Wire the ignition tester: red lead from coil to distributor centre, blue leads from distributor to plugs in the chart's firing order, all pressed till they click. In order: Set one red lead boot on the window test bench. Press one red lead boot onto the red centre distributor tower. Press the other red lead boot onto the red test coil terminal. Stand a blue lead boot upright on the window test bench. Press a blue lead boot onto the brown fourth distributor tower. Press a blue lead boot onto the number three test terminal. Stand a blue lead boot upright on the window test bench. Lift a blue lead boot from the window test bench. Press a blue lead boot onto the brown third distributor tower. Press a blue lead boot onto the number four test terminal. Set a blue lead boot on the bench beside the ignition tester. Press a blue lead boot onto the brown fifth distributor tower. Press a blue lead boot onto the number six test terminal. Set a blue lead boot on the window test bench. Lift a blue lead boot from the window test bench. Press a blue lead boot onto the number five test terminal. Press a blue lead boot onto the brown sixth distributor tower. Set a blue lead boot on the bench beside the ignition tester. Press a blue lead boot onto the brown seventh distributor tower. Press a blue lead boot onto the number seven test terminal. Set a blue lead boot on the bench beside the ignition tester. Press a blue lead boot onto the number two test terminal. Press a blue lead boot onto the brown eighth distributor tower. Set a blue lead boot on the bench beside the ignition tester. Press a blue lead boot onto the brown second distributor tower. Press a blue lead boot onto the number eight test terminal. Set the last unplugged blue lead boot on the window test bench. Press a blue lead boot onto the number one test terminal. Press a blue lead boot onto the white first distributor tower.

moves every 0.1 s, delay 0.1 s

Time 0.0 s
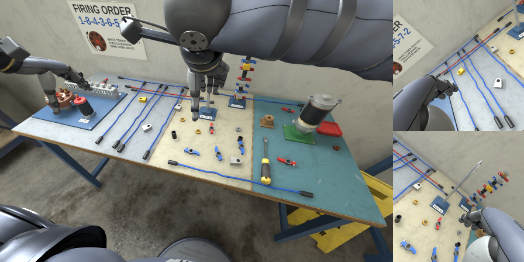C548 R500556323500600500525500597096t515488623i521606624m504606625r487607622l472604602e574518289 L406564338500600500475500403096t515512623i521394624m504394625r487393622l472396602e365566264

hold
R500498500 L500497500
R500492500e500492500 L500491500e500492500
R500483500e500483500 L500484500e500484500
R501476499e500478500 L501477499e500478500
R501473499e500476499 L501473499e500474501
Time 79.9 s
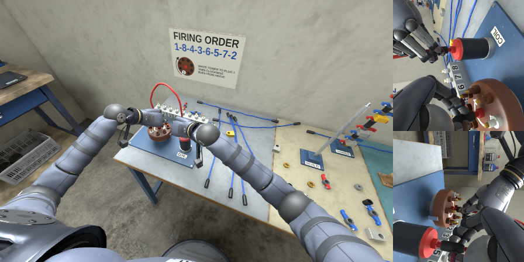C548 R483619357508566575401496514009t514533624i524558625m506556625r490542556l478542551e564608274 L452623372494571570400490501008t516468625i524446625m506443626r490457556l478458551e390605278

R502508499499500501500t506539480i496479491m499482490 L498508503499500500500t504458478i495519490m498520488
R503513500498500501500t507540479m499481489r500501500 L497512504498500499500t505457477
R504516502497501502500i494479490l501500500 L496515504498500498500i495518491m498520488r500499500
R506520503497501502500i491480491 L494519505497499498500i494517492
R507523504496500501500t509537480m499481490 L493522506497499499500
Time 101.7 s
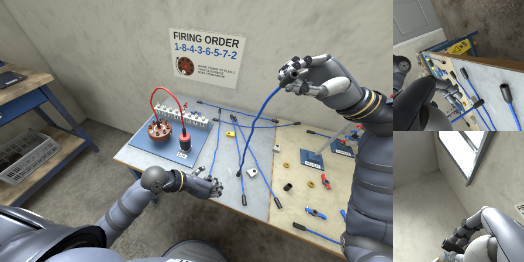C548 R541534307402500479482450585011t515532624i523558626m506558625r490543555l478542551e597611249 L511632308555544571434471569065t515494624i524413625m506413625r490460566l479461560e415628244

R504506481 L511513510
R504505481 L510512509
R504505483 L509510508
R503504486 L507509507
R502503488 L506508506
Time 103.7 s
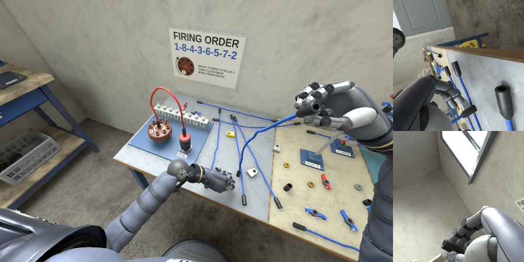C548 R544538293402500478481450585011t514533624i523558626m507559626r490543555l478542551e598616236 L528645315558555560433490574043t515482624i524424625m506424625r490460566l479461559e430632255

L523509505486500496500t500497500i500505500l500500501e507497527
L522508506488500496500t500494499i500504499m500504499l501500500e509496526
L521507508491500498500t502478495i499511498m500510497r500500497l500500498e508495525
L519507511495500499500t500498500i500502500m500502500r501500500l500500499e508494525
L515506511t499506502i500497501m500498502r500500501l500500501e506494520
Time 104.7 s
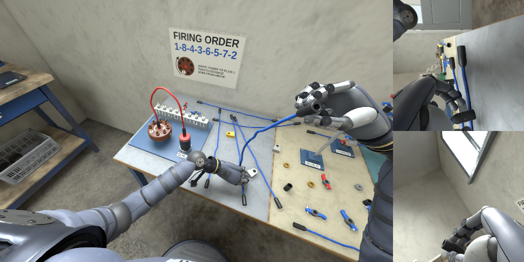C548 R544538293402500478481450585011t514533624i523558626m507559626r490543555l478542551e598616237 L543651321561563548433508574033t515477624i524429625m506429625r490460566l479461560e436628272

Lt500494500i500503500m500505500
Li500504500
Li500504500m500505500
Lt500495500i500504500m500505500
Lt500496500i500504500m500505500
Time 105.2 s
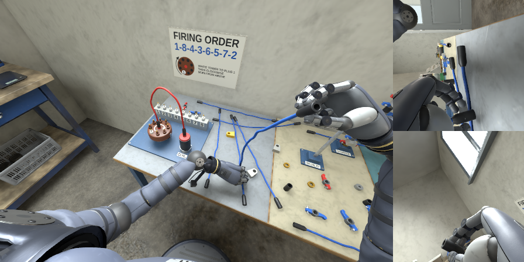C548 R544538293402500478481450585011t514533624i523558626m507559626r490543555l478542551e598616237 L543651321561563548433508574022t515471624i524433625m506435626r490460566l479461560e436628272

Lt500496500i500504500m500505500
Lt500495500i500504500m500506500
Lt500495500i500504500m500506500
Lt500500499i500505500m500501499
Li500505500m500500499
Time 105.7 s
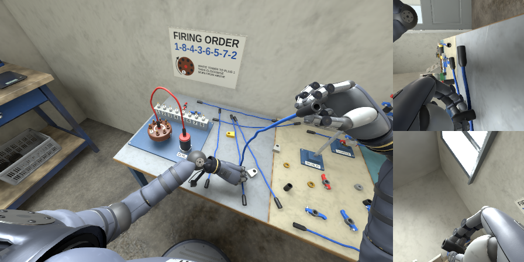C548 R544538293402500478481450585011t514533624i523558626m507559626r490543555l478542551e598616237 L543651321561563548433508574013t515468625i524440625m506440626r490460566l479461560e436628272

Lt500500499i500505500
Lt500496499i499501499m500502499
Lt501490498i499503499m500505498r500500498l500500498
Lt501488497i499503498m500506498r500500497l501500497
Lt501488497i499505499
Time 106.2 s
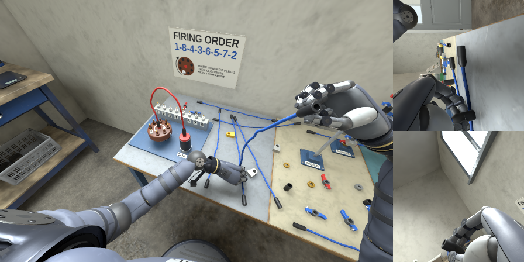C548 R544538293402500478481450585011t514533624i523558626m507559626r490543555l478542551e598616236 L543651321561563548433508574011t515467624i524442625m507441625r490460565l479461558e436628272

Lt501487496i499505498m499506497r500500497l501499497
Lr500500497
Lt501487496i499506498m499507497l500500498
Lt501486496r500500497l500500498
Ll500500498
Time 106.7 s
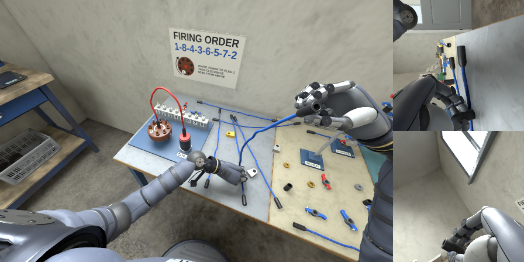C548 R544538293402500478481450585011t514533624i523558626m507559626r490543555l478542551e598616236 L543651321561563548433508574010t515467624i524442625m506441625r490460561l479460555e436628272

Lr500499497l500499498
Ll500499498
Lt501485496i499507498m500508497r500499498l500499498
Lt501485495r500499498
Ll500499499
Li498507497r500499499
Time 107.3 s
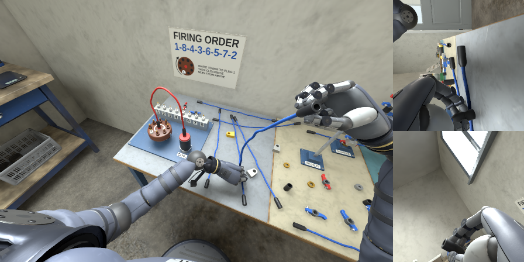C548 R544538293402500478481450585011t514533624i523558626m507559626r490543555l478542551e598616237 L543651321561563548433508574010t515466624i524442626m506441626r490459557l478459551e436628272

Lt501483494i498508497m500509496r499498499
hold
Lm500510496
Lm499510496
Lt501482494i499509497
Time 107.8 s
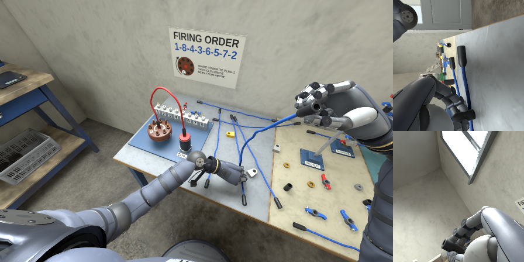C548 R544538293402500478481450585011t514533624i523558626m507559626r490543555l478542551e598616237 L543651321561563548433508574009t515466624i524442625m507441626r490457556l478458551e436628272

hold
hold
R500502500501499498500 L500496500
R500505501503498496500 L500491500
R498507502504497494500 L500487501
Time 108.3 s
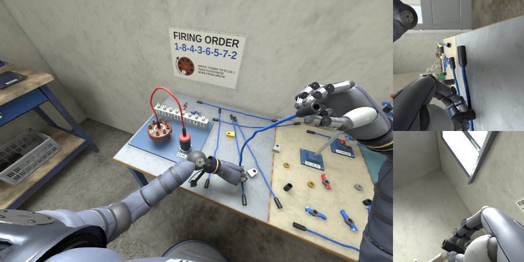C548 R544539293403502477479450584011t514533624i523558626m507559626r490543555l478542551e598616237 L543650321561563548433508574009t515466624i525442625m506441626r490457556l478458551e436628273

R497508502505496492500 L500485502500501499500
R495508503506495490500 L500483502501501499500
R493507503508494489500 L499483502501501500500
R490504504509494489500t505522492m499491496 L499485502502501500500
R488501504510494489500 L499488503502501499500
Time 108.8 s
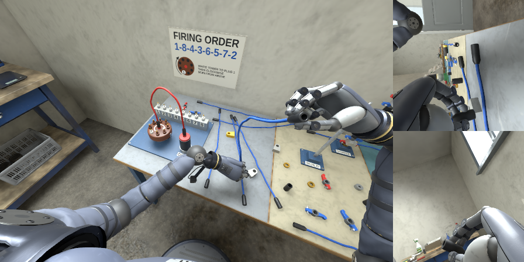C548 R542544294407521470463445575011t514533624i523558626m507559626r490543555l478542551e600611245 L543641322562562548434507575009t515466624i525442625m506441626r490457556l478458551e435626276

R486499504511494490500 L499493503502501499500
R486498504511494491500 L499495504502502499500
R487498502511495492500 L499496504
R489499500512495493500 L498497504502501500500
R492501497512495493500 L499498504502501499500
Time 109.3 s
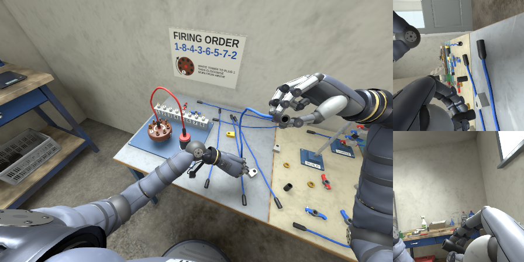C548 R535544296416543467446439559011t514533624i523558626m506559626r490543555l478542551e599605257 L542638324564560549436506576009t515466624i525442625m506441626r490457556l478458551e435625278

R495503495513496494500 L499498504502501499500
R499508491513497494500 L499498505502501500500
R503512487513497494500 L499498505502501500500
R508516483514497495500 L499498504
R511519480515497495500 L499497504501500500500
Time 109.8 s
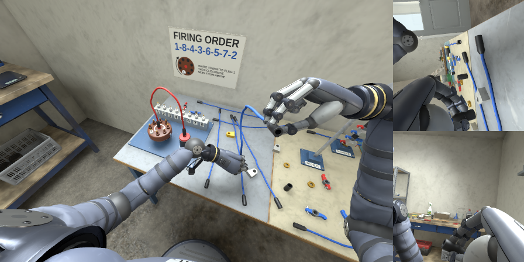C548 R535550291425561476435434537011t514533624i523558626m506559626r490543555l478542551e600605257 L542637327565557550437504578009t515466624i525442625m506441626r490457556l478458551e434625280

R515523476515498495500 L500496505
R518527474515499495500 L500496506501500500500
R521529473515499495500 L500496505502500501500
R522529472515499495500 L499496505
R522528472514499495500 L499495506
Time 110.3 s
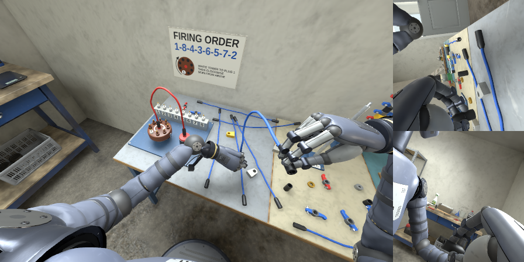C548 R544563279430571491429432518011t514533624i523558626m506559626r490543555l478542551e601613239 L542635329564557551437501578009t515466624i525442625m506441626r490457556l478458551e435624282

R521526473514498494500 L499495507501500500500
R519520478514497492500e503504472 L499495508502500500500
R515513483513496491500e512495477 L498495508502500501500
R510504490511496490500e522485486 L498495508
R504497497509496488500e528477498 L498494509502500501500
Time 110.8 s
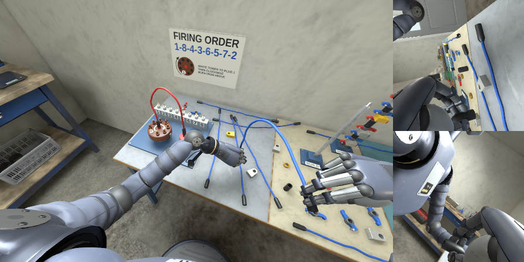C548 R554574268440580508420440498011t514533624i523558626m506559626r490543555l478542551e605614224 L541632333564556552437499578009t515466624i525442625m506441626r490457556l478458551e435622285

R498490506508496487500e527472516 L498493511
R493487513507495486500e522470530 L498493512501498501500
R490490520508495486500e515472537 L496491515501495502500
R489495524509496487500e509476535 L495488517501493502500
R490506525510497489500e508481520 L494486518500492503500
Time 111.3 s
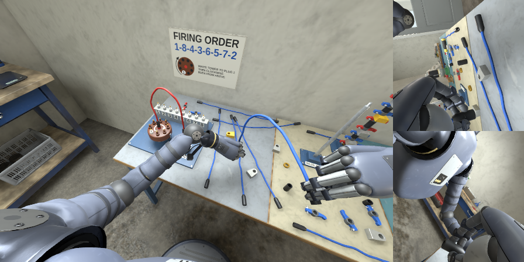C548 R553570274461590517408464483011t514533624i523558626m506559626r490543555l478542551e615599239 L540628340560557556434496575009t515466624i525442625m506441626r490457556l478458551e436620289

R492518525511498491500e504491506 L495484519499490504500
R497530523513498493500 L495483519498489504500
R500539520513498494500 L495483519498490504500
R504546516513499495500 L496486517499492504500
R507549513513499497500 L497488515500494504500
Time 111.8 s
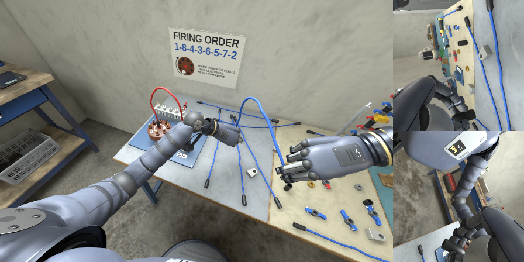C548 R551584288474590535405483474011t514533624i523558626m506559625r490543555l478542551e613603234 L536620351545562564422492562009t515466624i525442625m506441626r490457556l478458551e439615295

R509550508512499498500 L499490511500497503500
R511550505510499498500 L500491508500499502500
R513550504510499498500 L500492507
R513551503510499498500e483515459 L501493506501501501500
R512552501509499498500e481513462 L502493506501503501500
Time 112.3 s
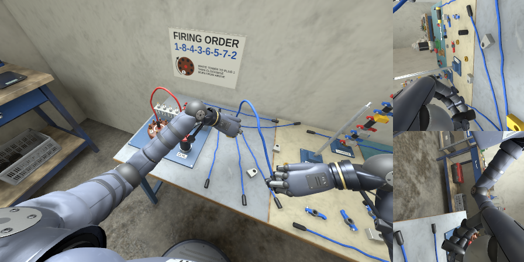C548 R558614292476581554405493469011t514533624i523558626m506559625r490543555l478542551e605614211 L536615357540564566420489559009t515466624i525442625m506441626r490457556l478458551e441612300

R512552501508499498500e481510467 L503493505501504501500
R511553501507499498500 L503492505501505501500
R509552501506499499500 L504491504501505501500
R507546500504499499500 L504492505501505501500
R505538500503499499500 L503493504501505501500
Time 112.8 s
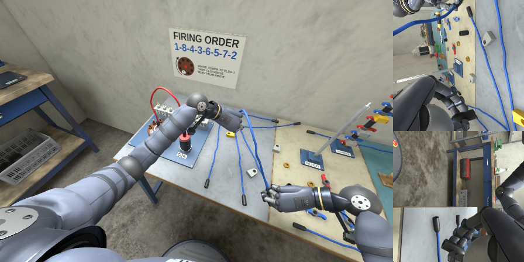C548 R563640293477575562406498467011t514533624i523558626m506559625r490543555l478542551e596618198 L538611359544563564425486565009t515466624i524442625m506441626r490457556l478458551e444607304

R503528500503500499500 L502494503501504501500e498490509
R502520500 L502495502501503500500e495490509
R501510500
R500503500
L500500500499500500500
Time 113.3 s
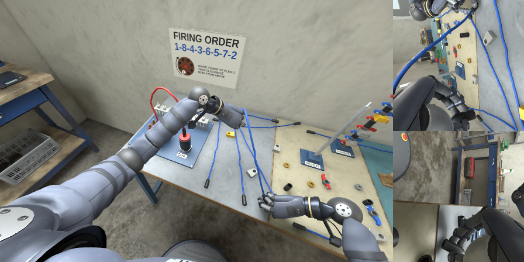C548 R564651293477573564406500466011t514533624i523558626m506559625r490543555l478542551e594619196 L539609360547563562429485569009t515466624i524442625m506441626r490457556l478458551e443604307

hold
Rt504520493i498487494m499493497
Rt502509498i500494498m500497499
Rt500499500i500501500m500501500
Rt500498500i499502500m500502500
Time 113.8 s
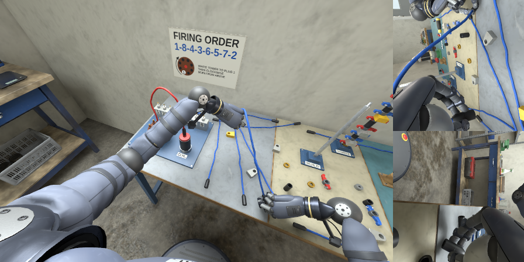C548 R564651293477573564406500466012t514532625i524558626m506559626r490543555l478542551e594619196 L539609360547563562429485569009t515466624i524442625m506441626r490457556l478458551e443604307

Rt500497500i499503500m500503500
Rt500497500i499504500m500504500
Rt501492500i500511500m500509500r500499502l500499501
Rt501485500i500518500m500516500r500498506l501497503
Rt501483500i501519500m500518500r500499505l501498506
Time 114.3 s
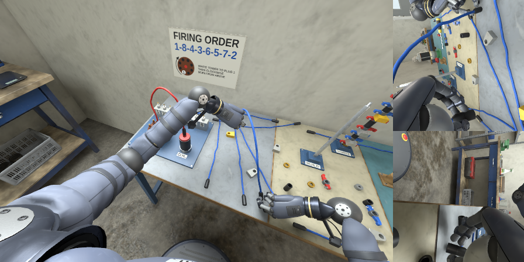C548 R564651293477573564406500467027t514525625i523566626m506567626r490542556l478542551e594619196 L539609360547563562429485569009t515466624i524442625m506441626r490457556l478458551e443604307

Rt500488500r500499507l501499504
Ri501506499l500500502
Rr500499504l500500502
Rr500500502
Rr500500502
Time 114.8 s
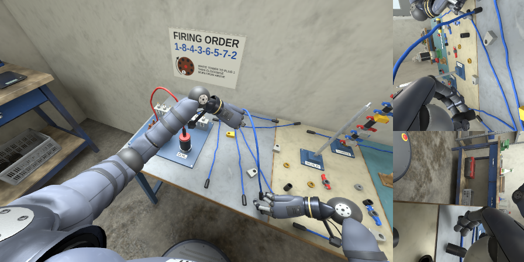C548 R564651293477573564406500467057t514510625i524583625m506583626r490540565l478540557e594619196 L539609360547563562429485569009t515466624i524443625m506441626r490457556l478458551e443604307

Rl500500502
hold
R501499499499500500500
R502495498497500499500l501499501
R503492497495500498500
R504489496493500497500
R505486496490500497500
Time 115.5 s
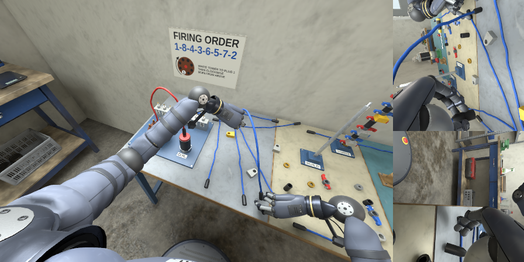C548 R565649292479577560406500467057t514510625i524583625m506583626r490540566l479539560e597618197 L539609360547563562429485569009t515466624i524443625m506441626r490457556l478458551e443604307

R505484495489500497500
R505484495489500496500e512495514
R505487496491500496500
R504490497493500498500
R502494498496500499500
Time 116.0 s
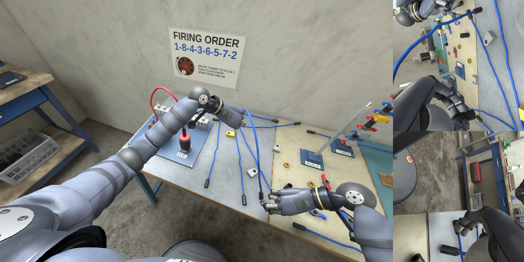C548 R568641289484588545406500467058t515510625i524583625m506583626r490540566l479539560e603615204 L539609360547563562429485569009t515466624i524443625m506441626r490457556l478458551e443604307

hold
hold
R494506503502499498500t500501500i500498500m500498500
R488513507503498497500t500505500i500495500m500494500
R485518513504498496500i500495500
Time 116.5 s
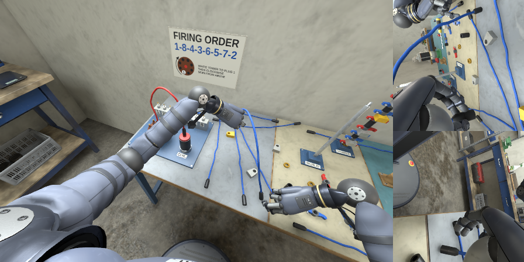C548 R567642290486588545406502466056t515511625i524582625m506582626r490540566l479539560e602616205 L539609360547563562429485569009t515466624i524443625m506441626r490457556l478458551e443604308

R485519517504499496500i500495500m500494499
R488515516503499498500t500504499i500495500m500494499
R493510512t500504500i500495500m500495500
R497504507t500504500i500495500m500496500
R499501502t500504500i500495500m500496500
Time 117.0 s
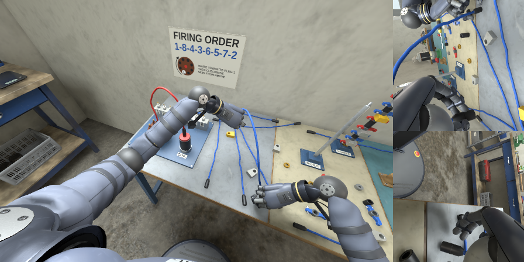C548 R561650297488587548407508464040t515518624i524574625m506573625r490540566l479539560e598619210 L539609360547563562429485569009t515466624i524443625m506441626r490457556l478458551e443604307

R500500500t500505500i500495500m500495500
Rt500505500i500495500m500495500
Rt500504500i500495500m500495500
Rt500505500i500495500m500495500
Rt500505500i500495500m500495500
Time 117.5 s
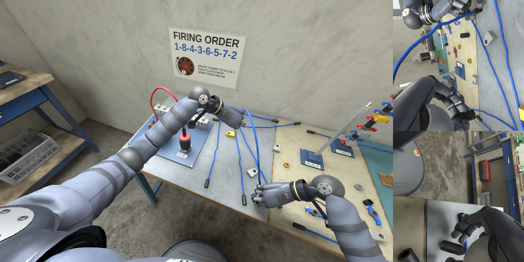C548 R561650297488587548407508464027t515524624i524566625m506566625r490540566l479539560e598619211 L539609360547563562429485569009t515466624i524443625m506441626r490457556l478458551e443604307

Rt500505500i500495500m500495500
Rt500505500i500495500m500495500
Rt500505500i500495500m500495500
Rt500505500i500495500m500495500
Rt500501500i500499500m500495500
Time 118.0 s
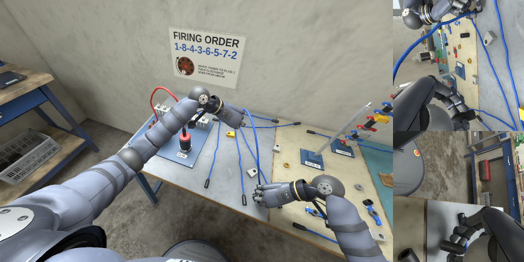C548 R561650297488587548407508464013t515530625i524559626m506558625r490540566l479539560e598619211 L539609360547563562429485569009t515466624i524443625m506441626r490457556l478458551e443604307

Rt500505499i499498499m500499499
Rt501512496i499495498m500497497r500500497l500501498
Rt502519494i498492497m500494496l501500497
Rt502518494m500493496r500500497l501500497
Ri498491497m500492497r500500497l501501498
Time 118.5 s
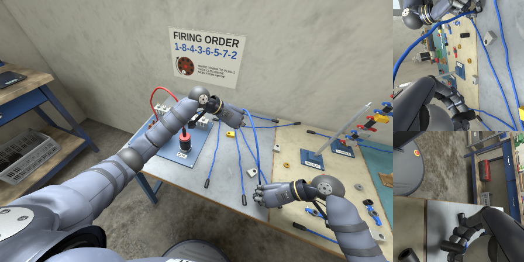C548 R561650297488587548407508464010t515533624i524558625m506557625r490540564l479539557e598619210 L539609360547563562429485569009t515466624i524443625m506441626r490457556l478458551e443604307

Rr500500497l501500498
R500498500r500500497l500500498 L499499500
R500493501r500500497l500500498 L498497499
R500485501 L496493498
R499476501r500501497l500501498 L493489496499501500500
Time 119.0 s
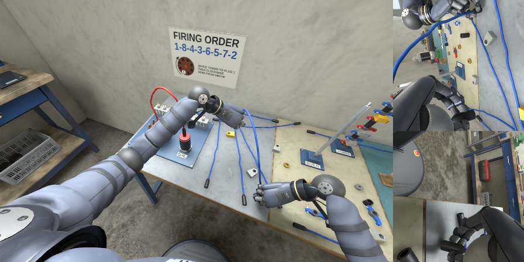C548 R561648298488587548407507464010t515533624i523558625m507557625r490540560l479540554e599618211 L538608360547563562429485569009t515466624i524443625m506441626r490457556l478458551e442603308

R498469502e504497511 L490486495
R496460505501500501500e504497517 L487481493499502499500
R495453508r500501498l500501498e505496523 L484478492498503499500
R494451510502500501500 L483475492498503500500
R492452512503499502500 L483474491498502500500
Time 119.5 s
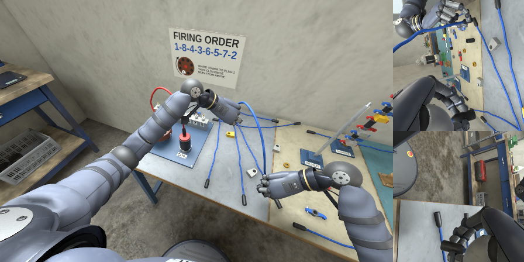C548 R559628300488586550407507464010t515533624i523558625m507557625r490541557l478541552e602616222 L532599357549564559431487572009t515466624i524443625m506441626r490457556l478458551e437601310

R490453514503499503500t502518494r499502499 L482473490498502500500
R490453515503499503500 L481472490498503499500
R489453516503499502500e510481537 L480472491498503499500
R489454517503499502500e510478537 L481471490498503500500
R490454517503500503500 L481471490498503500500
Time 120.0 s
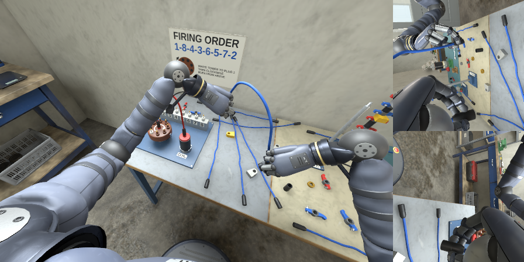C548 R554602308484582554407506463010t515533624i523558625m507557625r490543556l478541551e606608241 L522584351553565554435490575009t515466624i524443625m506441626r490457556l478458551e431596312

R489454516503500503500 L481472490498503500500
R489453516504499503500e502475536 L481471490498503500500
R489453516504499502500e506469533 L481471490498503500500
R490453516503500502500e501469533 L481472490498503499500
R490454515503499503500 L482473490498502499500
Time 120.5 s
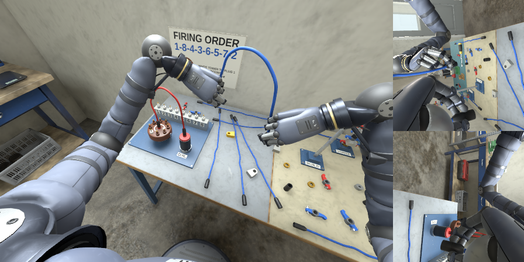C548 R548577317480578559407504463010t515533624i523558625m507557625r490543556l478541551e607593261 L512568346556567549439493579009t515466624i524442625m506441626r490457556l478458551e427588316

R491460513503499503500 L484476492498502500500
R493467510 L486480494498502500500
R496475507502500501500 L490485495
R497482505 L494489496499501500500
R498490503
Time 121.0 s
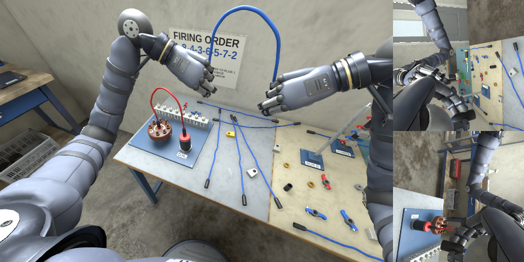C548 R544559323476575562408502462010t515533624i523558625m507557625r490543556l478541551e604583272 L504558342557568545441496581009t515466624i524442625m506441626r490457556l478458551e425583318

L499499499
R500500500
hold
hold
Re509494495
Re521485488
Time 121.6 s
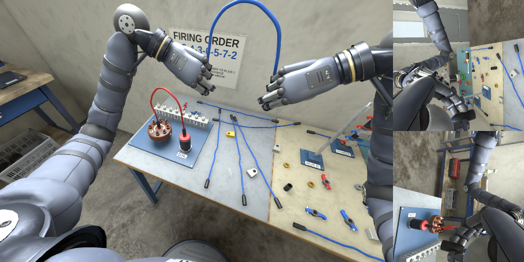C548 R544557324476575562408502462010t515533624i523558625m507557625r490543556l478541551e605582272 L504557342558568545442496581009t515466624i524442625m506441626r490457556l478458551e425583318

Re527477484
Re528473482
Re525473482
Re521474483 L500499500
Re519473483
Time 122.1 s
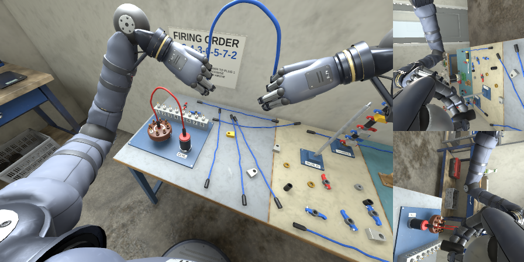C548 R544557324477575562408503462010t515533624i523558625m507557625r490543556l478541551e618568263 L504557342558568545442496581009t515466624i524442625m506441626r490457556l478458551e424583318

Re516471485
Re514472485
Re510474488
hold
hold
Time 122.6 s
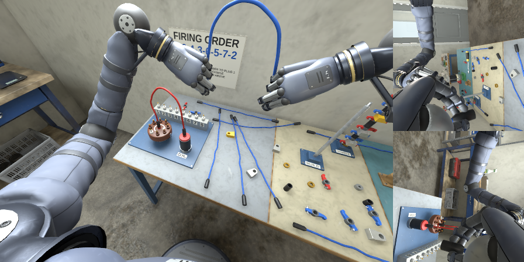C548 R544557324477575562408503462010t515533624i523558625m507557625r490543556l478541551e624554256 L504557342558568545442496581009t516466624i524442625m506441626r490457556l478458551e425583318

hold
hold
hold
hold
B498500506
B494500518
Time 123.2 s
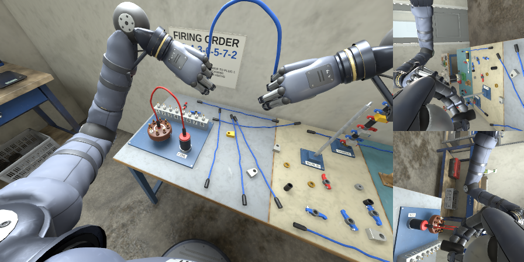C548 R544557324476575562408502462010t515533624i523558625m507557625r490543556l478541551e624555256 L504556342558568545442496581009t516466624i524442625m506441626r490457556l478458551e425583318

B490500533
L497499498501500500500 B486499546
R497499499 L496499498 B483499557
B480499566
R499500500 B478499571
